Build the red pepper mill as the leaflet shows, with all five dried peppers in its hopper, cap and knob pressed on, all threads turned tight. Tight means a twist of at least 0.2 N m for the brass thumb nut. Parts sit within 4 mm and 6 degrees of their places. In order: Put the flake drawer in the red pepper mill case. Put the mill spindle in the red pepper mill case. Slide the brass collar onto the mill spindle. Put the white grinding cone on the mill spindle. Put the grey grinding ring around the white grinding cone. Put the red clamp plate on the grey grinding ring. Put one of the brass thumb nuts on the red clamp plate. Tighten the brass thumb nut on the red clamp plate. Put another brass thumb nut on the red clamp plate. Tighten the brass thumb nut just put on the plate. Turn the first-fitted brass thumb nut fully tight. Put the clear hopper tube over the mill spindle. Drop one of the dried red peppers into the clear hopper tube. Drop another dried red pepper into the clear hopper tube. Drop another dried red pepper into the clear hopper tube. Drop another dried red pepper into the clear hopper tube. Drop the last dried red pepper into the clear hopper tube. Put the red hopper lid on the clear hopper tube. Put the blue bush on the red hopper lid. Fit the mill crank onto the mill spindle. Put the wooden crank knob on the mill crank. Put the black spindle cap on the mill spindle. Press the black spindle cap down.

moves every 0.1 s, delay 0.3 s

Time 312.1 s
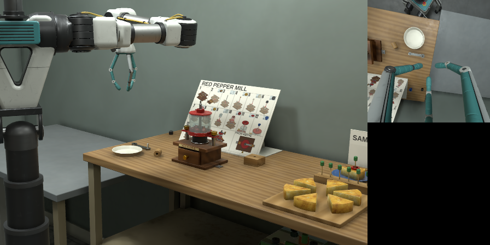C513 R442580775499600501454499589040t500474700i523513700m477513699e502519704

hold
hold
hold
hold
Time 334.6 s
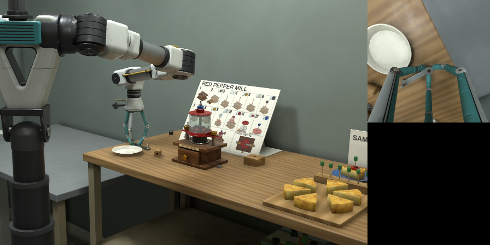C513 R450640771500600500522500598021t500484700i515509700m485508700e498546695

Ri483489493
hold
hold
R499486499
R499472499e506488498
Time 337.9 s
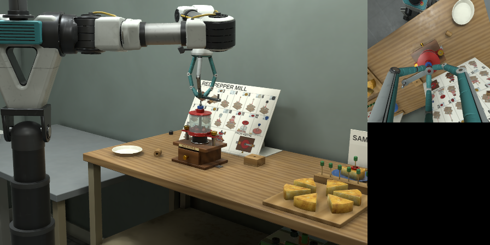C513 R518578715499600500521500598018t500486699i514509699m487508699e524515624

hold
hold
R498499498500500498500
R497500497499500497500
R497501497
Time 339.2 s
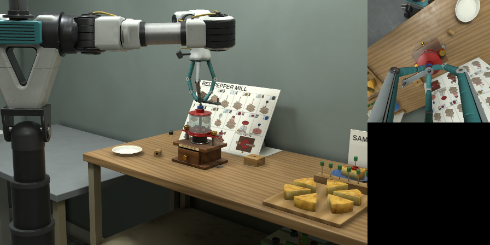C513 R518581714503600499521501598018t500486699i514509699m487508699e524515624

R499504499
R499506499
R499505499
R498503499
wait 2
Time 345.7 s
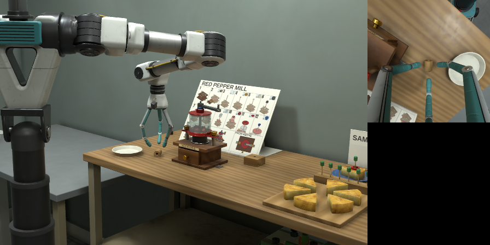C513 R476630734500600500421500561050t500468699i527516699m473516700e521530659

R498509499
R498505499
hold
hold
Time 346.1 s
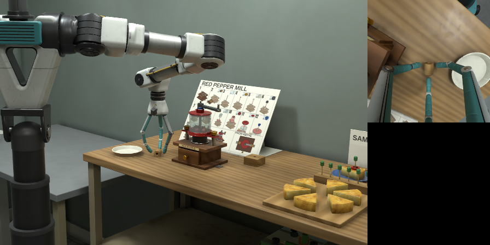C513 R477637734500600500422500563048t500469700i526515699m474515699e520532660

hold
Rt500506500i495497500m505497500
Rt500505501i496497501
Rt500505500i496497500m505497500
Rt500506500i495497500m504498500
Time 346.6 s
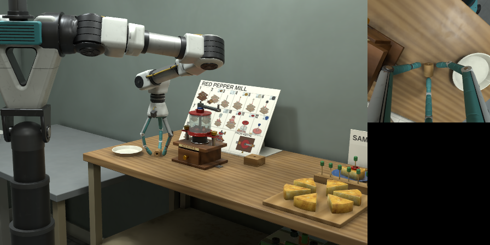C513 R477638734500600500422500563049t500469700i526515700m473515699e520532660

Rt500507500i494497500
Rt500506500
Rt500507499i494497500
Rt500509498i493496499m502499500
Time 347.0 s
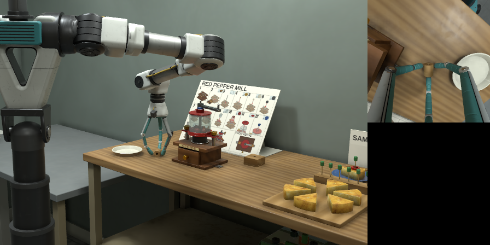C513 R476638734500600500422500563036t500475700i521512700m479512699e520532660

Rt500510498m503498500
Rt500510497m504497499
Rt500510497m505495499
Rm506494498
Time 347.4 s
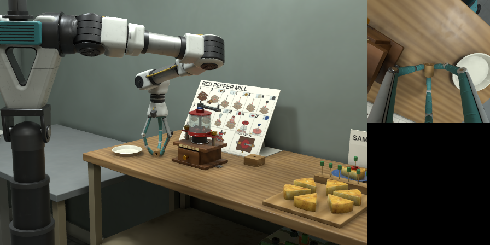C513 R476638734500600500422500563031t500481700i518512701m480512700e520532660

hold
hold
R499486499
R500473498502499501500
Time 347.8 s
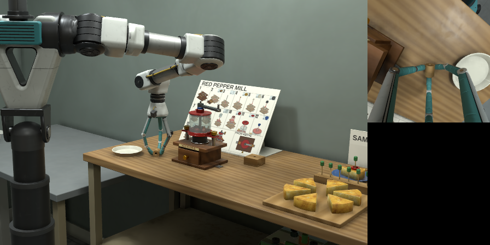C513 R476638734500600500422500563029t500483700i518514702m480512700e520532660

R500458498506497504500
R501451495511494508500
R502448494514491510500
R502449494517490511500
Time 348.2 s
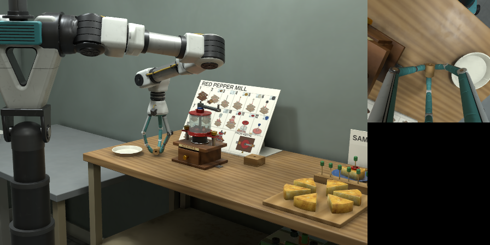C513 R477635734500600500422499563029t500483700i518514702m480512700e521531659

R503451493518490511500
R505453490518490511500
R508454485519490511500e497473433
R510457479519490510500e493475427
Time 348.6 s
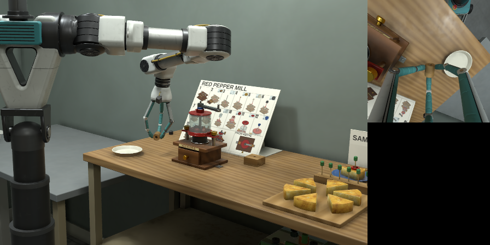C513 R477619734489598514418483554029t500484700i518514702m480512700e524523644

R513461474520490510500
R516465469520490509500
R519471466520491509500
R522474464520492508500
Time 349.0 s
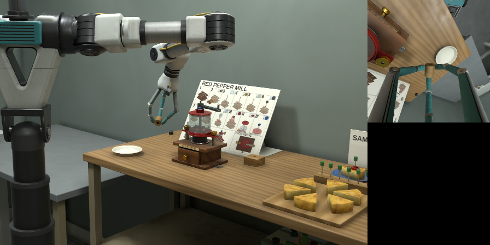C513 R478604731475591532416463539029t500484700i518514702m480512700e524513623

R524477463521492508500e471512432
R527479463521492507500e470528437
R528481465522492507500
R530481468522492507500
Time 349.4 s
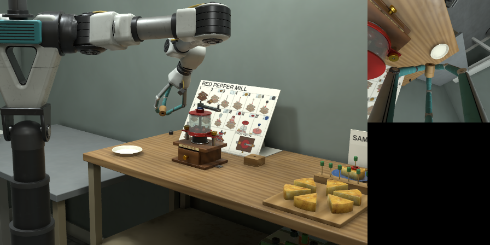C513 R484593721462579549417447520029t500484700i518514702m480512700e517508598

R532482471523493507500
R534482474523493506500
R536482477523494506500
R538483480523495505500
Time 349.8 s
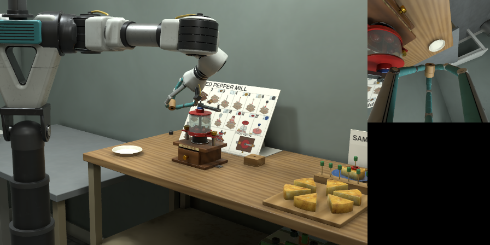C513 R493585710452561563421439499029t500484700i518514702m480512700e507518578

R539483484523496505500
R540483487523496505500
R541484490523497505500
R543486493523497505500
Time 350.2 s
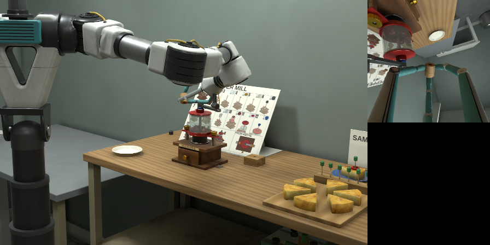C513 R505578703444539573426436477029t500484700i518514702m480512700e500535571

R543491496523498504500
R542498498522499504500e509546543
R535508500517500503500e508542543
R526517501512500503500e505537540
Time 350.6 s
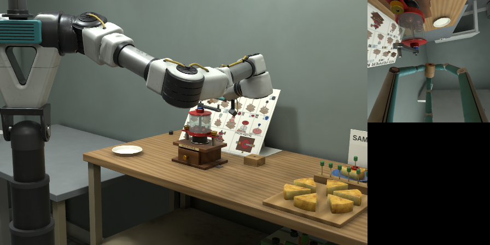C513 R519571699439516578431441458029t500484700i518514702m480512700e499550577

R515518501e503526531
R507514501e501518522
R502509501e501510514
R500505500
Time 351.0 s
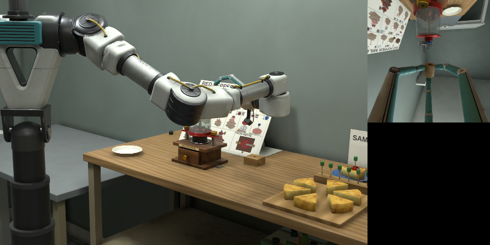C513 R532572698438496578434448445029t500484700i518514702m480512700e501564589

hold
hold
hold
hold
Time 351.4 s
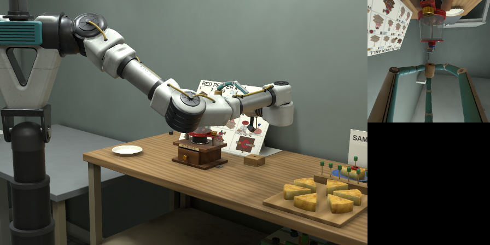C513 R535576699438494578434449444029t500484700i518514702m480512700e500568593

hold
R498498501
R498498502
hold
R498499502
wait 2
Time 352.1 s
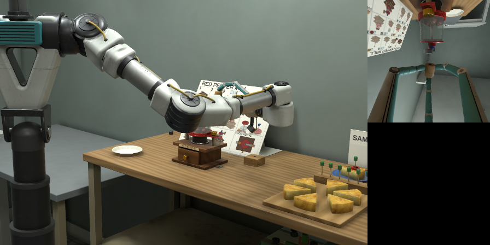C513 R535576699438494578434449444029t500484700i518514702m480512700e501569593

hold
R499501500503500499500
R501504501505500498500
R501507501506501498500
R501507501506501498500
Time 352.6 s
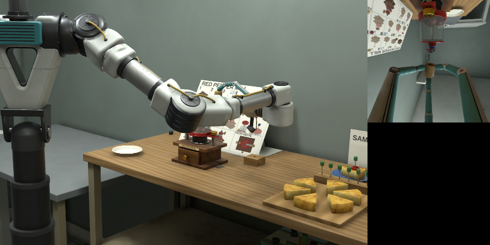C513 R535576699438494578434449444029t500484700i518514702m480512700e501569594

R500506500
R499505500502500499500
R499506501
R498507501
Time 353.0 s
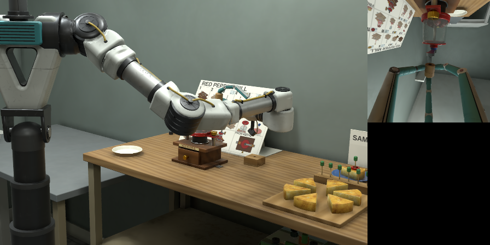C513 R535578699439490578433454442029t500484700i518514702m480512700e500571596

hold
hold
hold
hold
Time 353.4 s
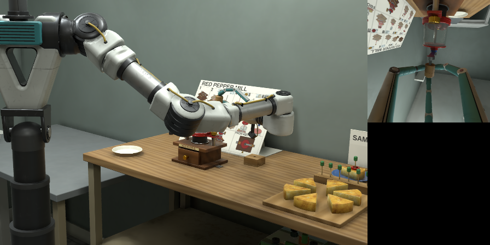C513 R536581699438489578433456441029t500484700i518514702m480512700e500572598

R498504501t500505498i490491495m508495497
R498510501t500511496i482486493m515491495
R498513501t500517494i476483489m522487492
R498513501t500524491i471480487m527484489
R498512501t500526490i469478485m529483487
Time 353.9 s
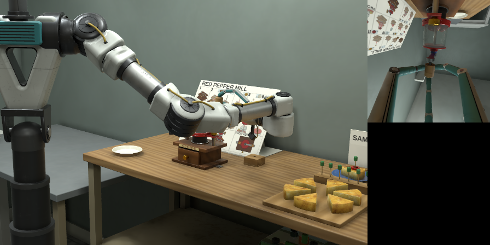C513 R535582699438490578433455441028t500483700i517513701m481511699e500573598

R497513501t500526490i470477485m530483487
R497516501i472475485m532482486
R497518501t500524491i474473485
hold
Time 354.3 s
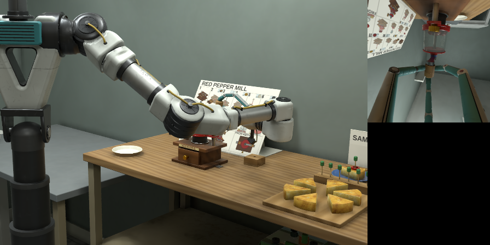C513 R535585700439489578433456441025t500485698i513515700m481510699e500574600

R497511502i470475484
hold
hold
hold
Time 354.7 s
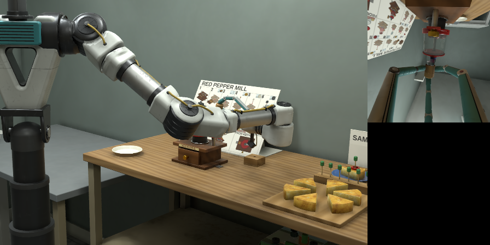C513 R535588699439487578433457440025t500485698i512515700m480511698e499575602

hold
R497500502
R497492502
R497487502496500499500e505490494
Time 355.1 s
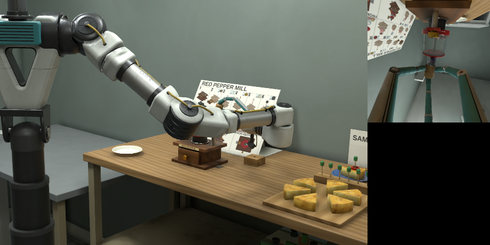C513 R536588699439487578433457440025t500486698i511516700m479511698e500576602

R497484502496500498500m531483488
R497486501496500498500
R498490501497500498500m528484489
R499493500498500498500
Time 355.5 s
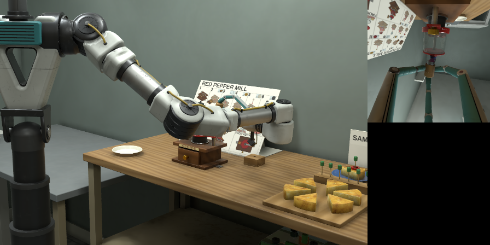C513 R535586700439489578433456441023t500485698i511516700m482509698e499575600

hold
Rt500524491i472476485m526485489
Rt500523492i473476486m524485490
hold
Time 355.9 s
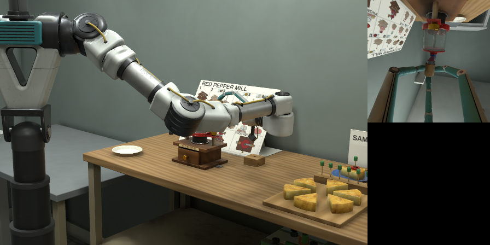C513 R535583700438493578432456442022t500485698i512515700m484509698e500572598

Rt500522492i475476487m523486491
Rt500521492i476477487m522487491
Ri477478488m521488492
R498498501500500499500t500520493i478478488m520488492
R498496502500499496500i477477488
R498494502500498494500
R499494502500498493500t501521492m521488491
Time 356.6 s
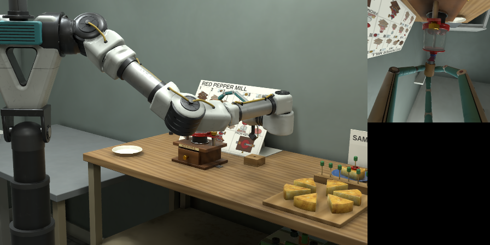C513 R535583700438494578431456442022t500485699i512515700m484508698e500572597

R499495501501498494500
R499496501
R498496501t501523491i476476487m523488491
R498497501500500498500t501524491i475475487m523487491
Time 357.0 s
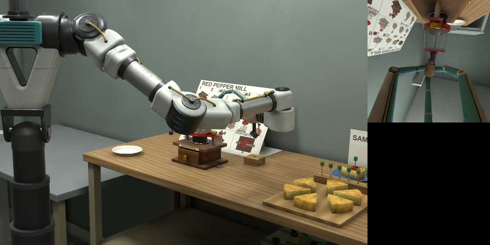C513 R535583700437497577430459441022t500484699i511515699m483508698e501571598

hold
Rt501523491i475474486m524487490
hold
Rt501523492i476475487m523487491
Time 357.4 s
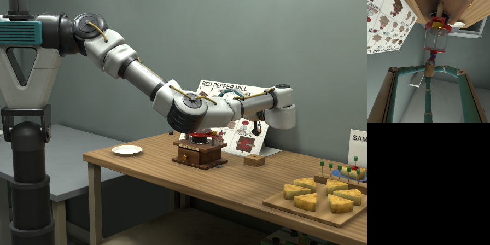C513 R535582700436499577429462440022t500485698i511515699m483508698e502570598

hold
Rt501524491i475474486
Rt501518494i480482491m517491494
R499498500t500506498i493493497m506497498
R499498499t500499500i501500500m499500500
Rt500499500i501500500m499501500
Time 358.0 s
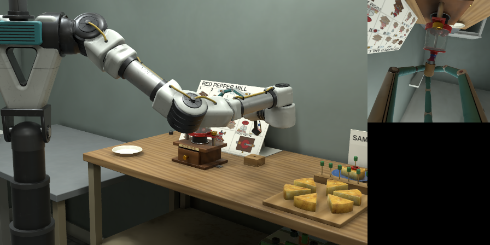C513 R535582700436500577429463440022t500484699i512515699m484507698e502570598

R499499499t500499500i501501500m499501500
R500499499t500498500i501501500m498501500
R501499497t500494500i506502500m495503500
R506498491t500488500i513502499m490507500
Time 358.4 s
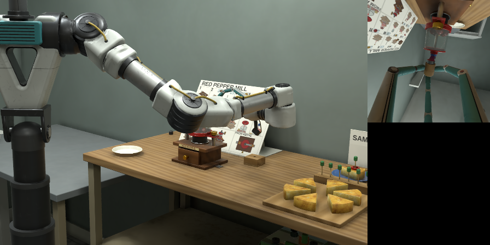C513 R535582700436499577429463440026t500482699i513516700m482508699e502570598

R512497484t500486501i514502500m489508501
R516486481498499500500i510500500m493505501
R515474483495499501500
R508466495488500502500t500499500m500501500
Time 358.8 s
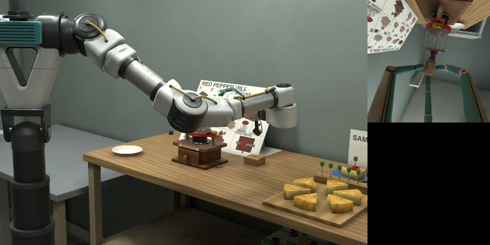C513 R536582699436499577429463440038t500475699i520518700m477511699e502570598

R500465507483501502500e514466490
R494470517479502503500
R491478521477502503500i500499500
R491485522477503503500
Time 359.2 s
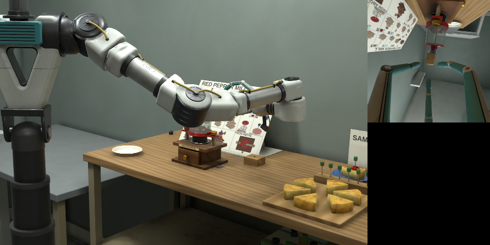C513 R542576694436503576430459442056t500466700i529518700m470517700e505564597

R491490522477504503500
R491493522477505503500
R491494522477506502500
R490496522478506502500
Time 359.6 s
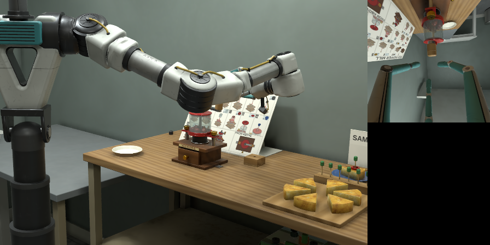C513 R540569699437520575430444456056t500466700i530517700m470517700e509553593

R490497523478507502500
R491497523478508502500
R491497523478509501500
R491498522478509501500
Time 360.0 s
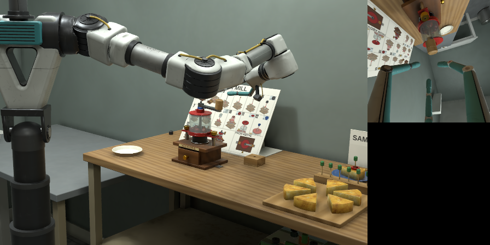C513 R538568706440538571430433477055t500466700i529517700m470517700e512543592

R490498522479510500500
R490498522479510500500
R490498523479511500500
R490497523479512500500
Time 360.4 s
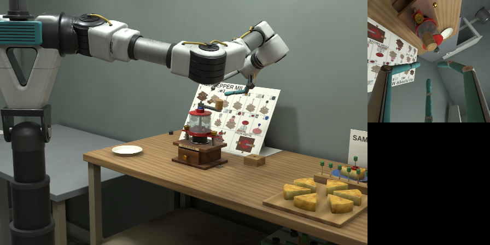C513 R536569713446554564430428501055t500466700i529517700m470517700e515534595

R491498523480513499500
R491498523481513498500
R490498523481514498500
R490498523481514498500
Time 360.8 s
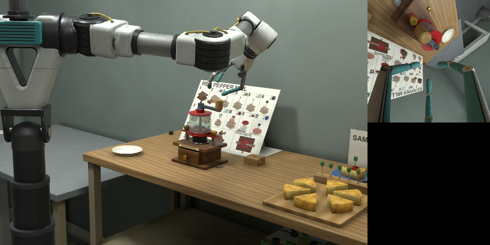C513 R534570720453569555432432527055t500466700i529517700m470517700e519526601

R490499523481515497500
R490499522482515497500
R490499522483516496500
R490499522483516496500
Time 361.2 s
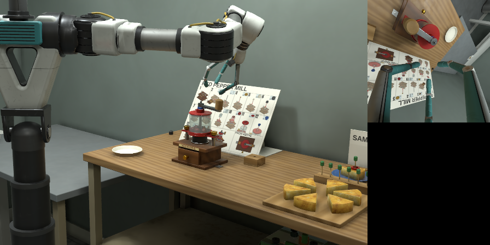C513 R532570727462581545437442552055t500466700i529517700m470517700e522521610

R490499523483516495500
R490499523484516494500
R490499523484517494500
R490499522485517493500
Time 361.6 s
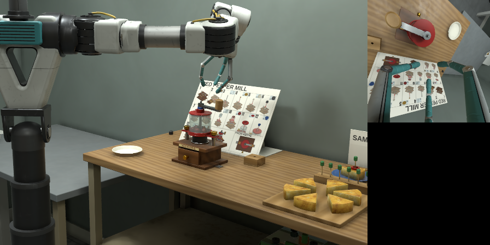C513 R530571734472590533446457573055t500466700i529517700m470517700e524518622

R489499522486517492500
R489500522486517492500
R490500521487517492500
R491500518489515492500
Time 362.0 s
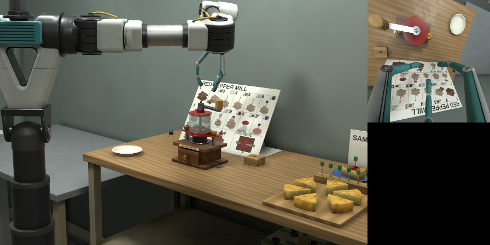C513 R528572741483597519459475588055t500466700i529517700m470517700e525517637

R493499514491512493500
R494499509494508495500
R496498505496505497500
R497499502498503498500
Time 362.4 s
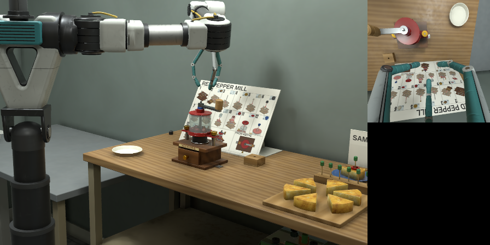C513 R526573748495600506476493597055t500466700i529517700m470517700e523517652

R498499501
hold
hold
hold
